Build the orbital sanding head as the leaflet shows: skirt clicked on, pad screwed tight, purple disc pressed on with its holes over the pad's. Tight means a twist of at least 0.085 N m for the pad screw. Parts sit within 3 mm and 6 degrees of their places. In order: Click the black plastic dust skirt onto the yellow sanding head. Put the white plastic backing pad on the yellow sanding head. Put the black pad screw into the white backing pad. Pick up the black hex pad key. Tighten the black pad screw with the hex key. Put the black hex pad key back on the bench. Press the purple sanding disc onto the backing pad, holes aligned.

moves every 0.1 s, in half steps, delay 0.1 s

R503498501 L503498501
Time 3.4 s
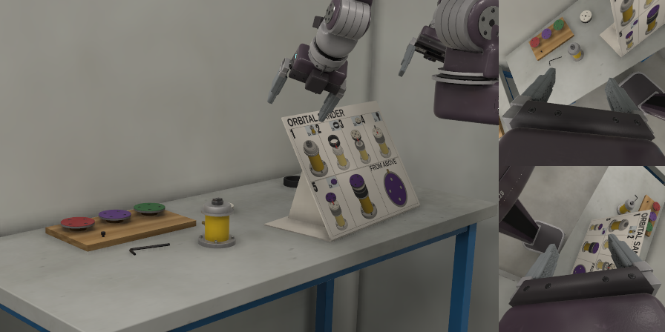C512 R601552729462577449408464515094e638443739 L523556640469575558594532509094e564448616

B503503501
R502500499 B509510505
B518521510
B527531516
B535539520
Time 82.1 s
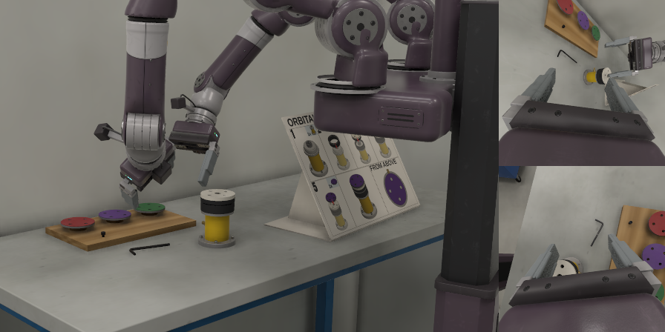C512 R464602678474579444409500542094e529508701 L454594636496559581559436550094e469491590

hold
hold
R509486514499508503500 L490508514498502507462
R516472528497516503500 L480516528496504514500
R525458544495524504500 L476522542494506519500
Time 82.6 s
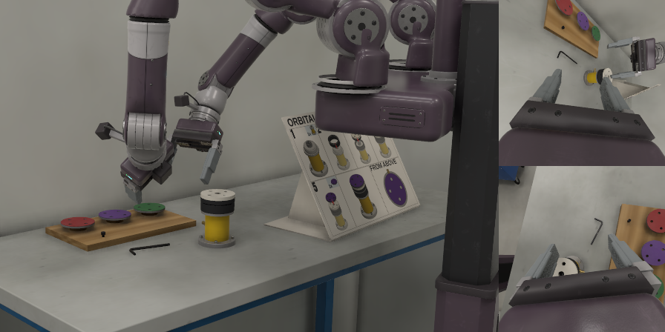C512 R466600680471578445411499545094e530507701 L453595638495559580561438550059e468492591

R530450553496528506500 L472526549491506524500
R534444563494532506500e547442520 L463532559489508529500e496514531
R535440566494536506500 L456536565489508531500
R536436570494538506500 L453540568488508534500
R537436572494538506500 L454542570488508534500
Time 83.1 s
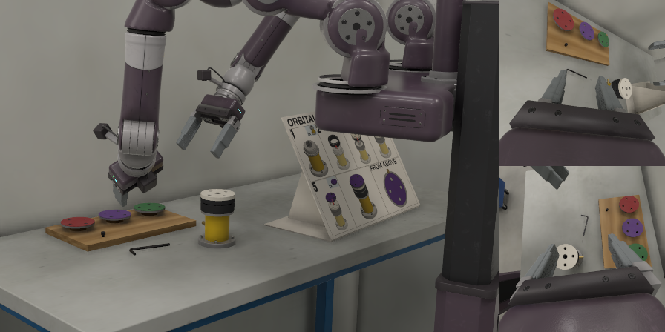C512 R473587695452574452427498569094e542494706 L444603652486563576576458549056e466498604

R539436571492538507500 L453540568488508534500
R538436570492538507500 L453538568488508534500
R538436570494536506500 L456536565488508534500
R535440566494534506500 L460530558489508531500
R530450558496530506500 L465526547492506526500
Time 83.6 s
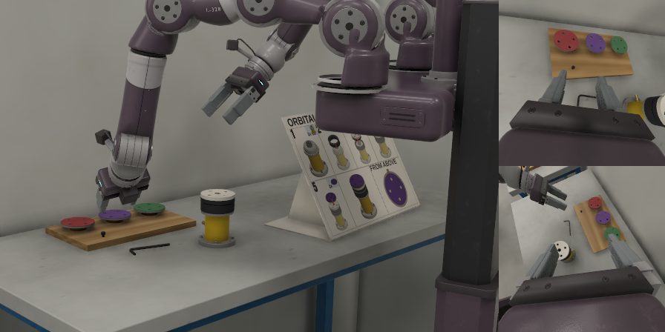C512 R482570713434567467454498589094e559482707 L432614669475565572589486544056e467509621

R523460545495522504500 L473520539494504519500
R519468532497514503500 L480516530496502514500
R515474527498510501500 L483512525497500509500
R510484516 L490506514
hold
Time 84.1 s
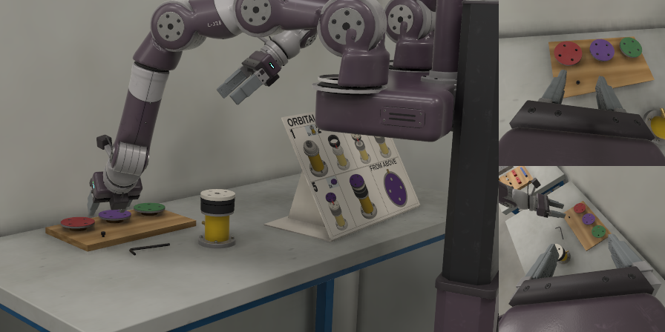C512 R487562724427565476469500595094e566475706 L426619678469564570591500541056e468517628

hold
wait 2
R504498499
hold
L501500497
hold
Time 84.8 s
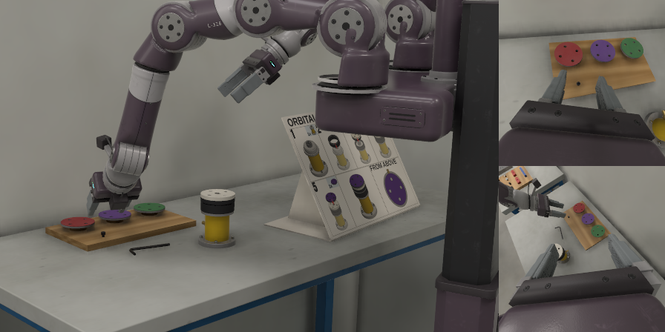C512 R488561724428565476469500595094e566475706 L425619678468564570591500542056e469518629

hold
hold
Re494496506 L497520505501500502476
R502498499 L493540511
L492546515500502500500
L492536513
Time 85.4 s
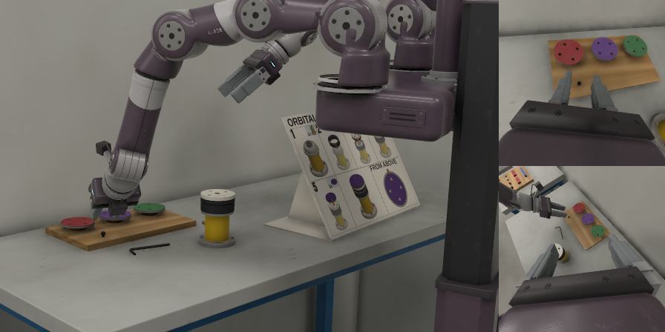C512 R488561724428565476469500595094e566474707 L424624679468564570591500541032e469523629

L495530510
L499524509
L502514506
L501504502
hold
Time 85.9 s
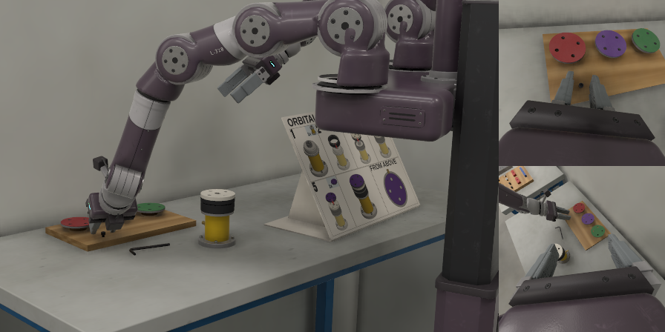C512 R488561724428565476469500595094e566474707 L423632682469564570591500541032e471533630

hold
hold
L502498499500500500468
hold
hold
hold
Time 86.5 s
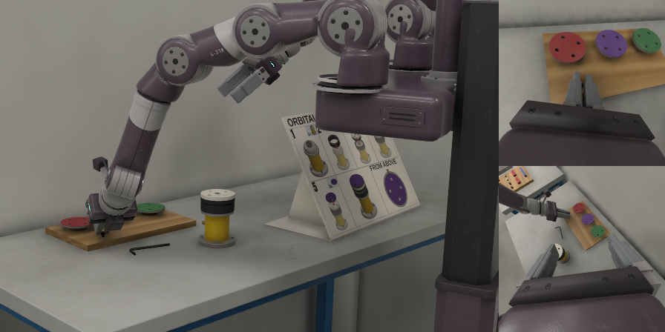C512 R488561724428565476469500595094e566474707 L423632682469564570591500541009e471533630

L502486499
L502468499
L512452498501504502500
L530446496500512500500
L557446494500522500500
